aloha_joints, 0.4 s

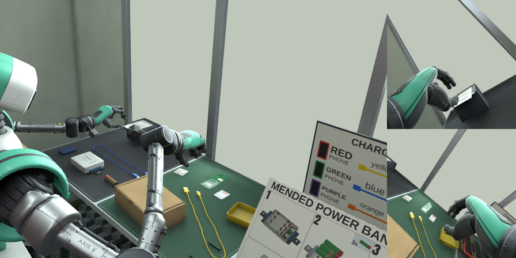R joints 51 65 -23 129 53 -67 36, 527 -207 231, 40 11 -91, 88 23 42, 24, tips 15 27 124, 24 66 125, 6 66 126, -10 40 66, -21 39 60. L joints 21 71 -25 112 -31 -35 99, 622 364 131, 82 8 -57, -57 -5 -82, 24, tips 15 -28 124, 23 -66 126, 6 -66 125, -10 -40 66, -21 -39 60. Torso joints 221. Base. Camera -111 -930 751, 61 68 -40, 76 -65 5
[0.364, 1.231, -0.434, 1.955, -0.543, -0.607, 1.734, 0.25, 0.015, -0.028, 0.124, 0.023, -0.066, 0.126, 0.006, -0.066, 0.125, -0.010, -0.040, 0.066, -0.021, -0.039, 0.060, 0.896, 1.135, -0.404, 2.259, 0.930, -1.173, 0.634, 0.25, 0.015, 0.027, 0.124, 0.024, 0.066, 0.125, 0.006, 0.066, 0.126, -0.010, 0.040, 0.066, -0.021, 0.039, 0.060, 0.221, 0.000, 0.000, 0.000]

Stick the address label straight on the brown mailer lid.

[0.358, 1.138, -0.438, 1.854, -0.654, -0.553, 1.766, 0.25, 0.015, -0.027, 0.124, 0.024, -0.066, 0.125, 0.006, -0.067, 0.125, -0.010, -0.041, 0.065, -0.021, -0.039, 0.060, 0.897, 1.132, -0.407, 2.257, 0.928, -1.173, 0.633, 0.25, 0.015, 0.027, 0.124, 0.024, 0.067, 0.125, 0.007, 0.066, 0.126, -0.011, 0.040, 0.066, -0.021, 0.039, 0.060, 0.222, 0.000, 0.000, 0.000]
